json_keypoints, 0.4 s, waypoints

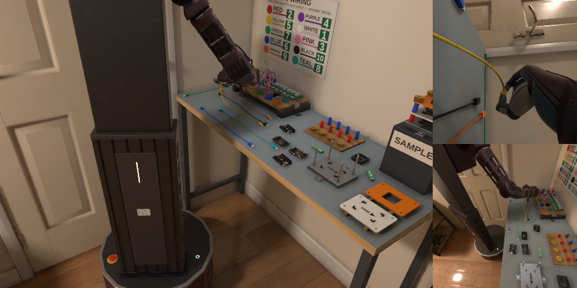R 420 -305 861, 74 20 -64, 7 93 37, 3, tips 15 28 90, 15 49 92, 5 37 53, -8 35 47, -18 35 43. Base. Camera -1053 -221 1446, 85 -4 -53, -4 -100 1
{"arm": {"points": [331.9, -329.9, 938.3, 419.6, -315.9, 856.8, 421.1, -294.9, 865.3], "thumb": [14.8, 28.1, 89.9], "index": [15.1, 49.5, 91.7], "middle": [5.1, 37.4, 52.6], "ring": [-8.1, 35.3, 47.1], "little": [-18.3, 35.2, 42.8]}, "base": [0.0, 0.0, 0.000]}

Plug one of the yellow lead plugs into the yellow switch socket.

{"arm": {"points": [303.7, -363.1, 974.6, 389.0, -349.5, 890.7, 396.4, -335.5, 902.9], "thumb": [17.0, 45.1, 80.4], "index": [19.1, 32.5, 80.7], "middle": [5.1, 37.4, 52.5], "ring": [-9.1, 36.2, 47.2], "little": [-18.0, 35.1, 42.9]}, "base": [0.1, 0.0, 0.000]}
